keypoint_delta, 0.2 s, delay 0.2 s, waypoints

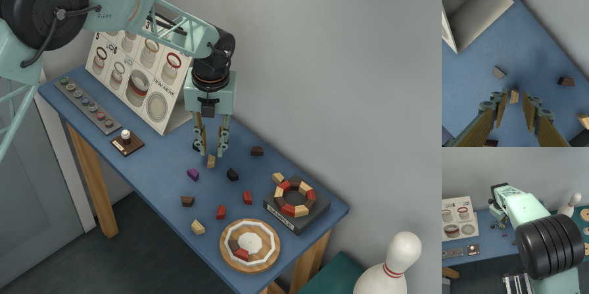R -22 1002 894, 0 100 0, 99 0 -12, 34. Base. Camera 1069, 0 75 66, 100 0 0

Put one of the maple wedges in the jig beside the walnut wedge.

R500513500500500500500500500 B500500500
